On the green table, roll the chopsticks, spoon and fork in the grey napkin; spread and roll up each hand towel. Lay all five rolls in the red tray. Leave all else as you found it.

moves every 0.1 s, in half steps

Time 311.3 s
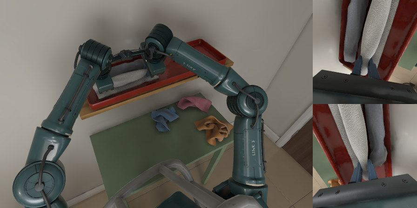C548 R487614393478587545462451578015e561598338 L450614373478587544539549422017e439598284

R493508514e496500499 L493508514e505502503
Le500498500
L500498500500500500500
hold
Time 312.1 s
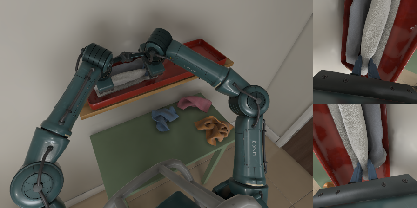C548 R486616395476582551464443574015e563598338 L449615376475582551536557426017e438597284

R495504507527500514500 L495504507527500514500
R497502505520500509500 L497502505520500509500
R498502506516500509500 L497500505516500509500
R498502503516500509500 L498500503514500507497
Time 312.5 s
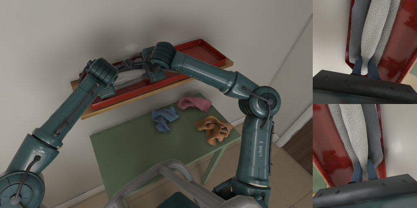C548 R485616396470572563469430564015e570599338 L448615376469572563532570436017e431595278

L499502502511500505500
L499502502
hold
hold
hold
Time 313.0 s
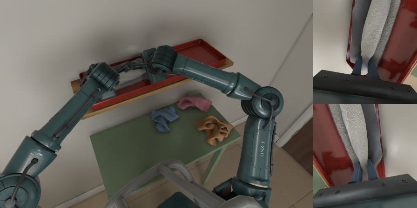C548 R485615396469569565470428562015e572599338 L448615376468569565531572438016e430594277

hold
R501500503500498500497 L499498502500500500495
R499498504500498500508 L499496502498500499510
R499496504500500500500 L499494502498500499507
R499494502500502500516 L498494503500500500516
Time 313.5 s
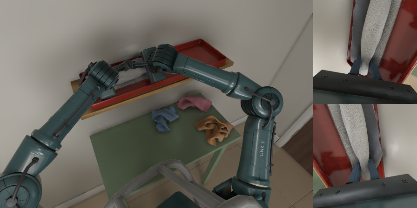C548 R485615396468569565469428562023e572599338 L448614377469570565531572438023e430595277

R499496502 L499494502
R499498502 L499494502
hold
hold
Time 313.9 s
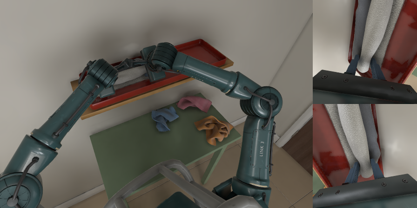C548 R485614396469569565470428562035e571599338 L448613377469569565531572438035e431595277

hold
R506478485500498500497 L507478486500500500497e511484488
R511458474500498500490 L514458476500500500477
R507458486500500500490 L507458486
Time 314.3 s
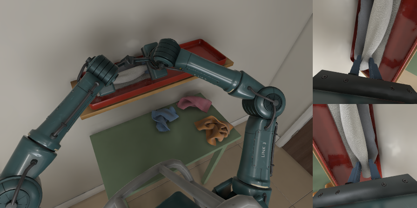C548 R486609394468569564469428562025e572598336 L449609374469569565531572438023e432592275

R495474511500500500490 L496476509
R487486525500500500490 L486486524
R486488527500500500492 L486488527500500500494
R482500536500500500494 L482500536502500501494
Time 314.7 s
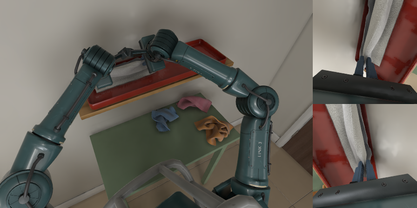C548 R484605398468570564469428562009e567597336 L447604379469570565531572438009e435593278

R477516547500500500495 L476516546
R483526539501500498495 L481526538
R490522518 L492522519
R498518503 L498518506
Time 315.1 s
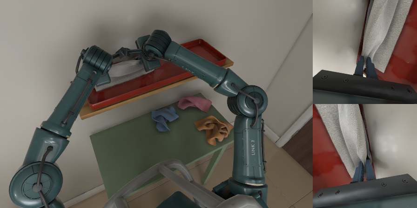C548 R481609404468569565469428562008e562599339 L444609385469569565531572438009e437598283

R499520504 L497520505
R498514506
R499506502
hold
